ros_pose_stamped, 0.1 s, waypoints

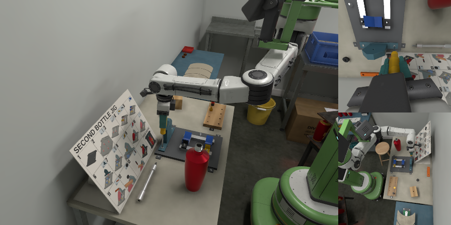R 770 295 167, 1 0 -100, -21 98 0, 27. Base. Camera 530 1092 797, 22 -79 -57, -96 -29 4
pose: {position: {x: 0.7705, y: 0.2949, z: 0.1670}, orientation: {x: -0.108, y: 0.994, z: 0.000, w: 0.004}}
gripper: {position: 0.0268}
base: {forward: 0.0000, left: 0.0000, turn_left: 0.000}

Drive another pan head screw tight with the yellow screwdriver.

pose: {position: {x: 0.7691, y: 0.2947, z: 0.1642}, orientation: {x: -0.109, y: 0.994, z: -0.001, w: 0.003}}
gripper: {position: 0.0000}
base: {forward: 0.0005, left: -0.0005, turn_left: 0.000}
